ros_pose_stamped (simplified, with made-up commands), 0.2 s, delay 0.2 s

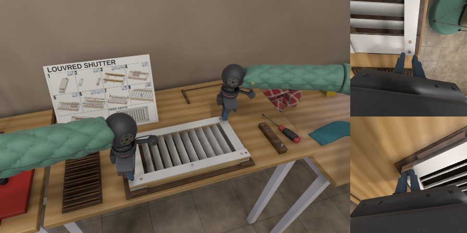R 740 -217 61, 0 0 -100, -97 24 0, 10. L 552 215 99, 0 0 -100, -98 19 0, 20. Base. Camera 139 193 736, 68 -21 -70, -29 -96 1
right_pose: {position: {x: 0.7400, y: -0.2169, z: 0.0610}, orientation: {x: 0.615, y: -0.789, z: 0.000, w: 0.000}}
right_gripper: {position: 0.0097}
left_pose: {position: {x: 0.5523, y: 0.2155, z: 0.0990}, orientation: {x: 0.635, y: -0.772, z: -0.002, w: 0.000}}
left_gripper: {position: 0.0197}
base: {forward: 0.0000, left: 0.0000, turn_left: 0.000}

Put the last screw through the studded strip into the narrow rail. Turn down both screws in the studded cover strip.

right_pose: {position: {x: 0.7401, y: -0.2166, z: 0.0566}, orientation: {x: 0.613, y: -0.790, z: 0.000, w: 0.001}}
right_gripper: {position: 0.0000}
left_pose: {position: {x: 0.5494, y: 0.2151, z: 0.0825}, orientation: {x: 0.668, y: -0.744, z: -0.002, w: 0.001}}
left_gripper: {position: 0.0227}
